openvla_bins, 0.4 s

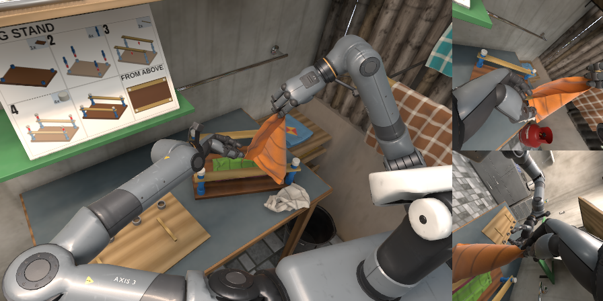R 154 -107 815, -40 42 81, -77 32 -55, 0, tips 14 47 123, 24 53 125, 6 54 127, -13 48 121. L 33 1 858, 92 26 29, 16 43 -89, 26, tips 16 -25 124, 25 -68 125, 6 -68 125, -15 -69 121. Base. Camera 1730, 7 -70 -71

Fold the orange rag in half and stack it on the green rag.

128 128 128 128 128 128 0 128 128 128 128 128 128 128 128 128 128 128 128 128 128 128 128 128 128 71 128 128 128 128 128 128 128 128 128 128 128 128 128 128 128
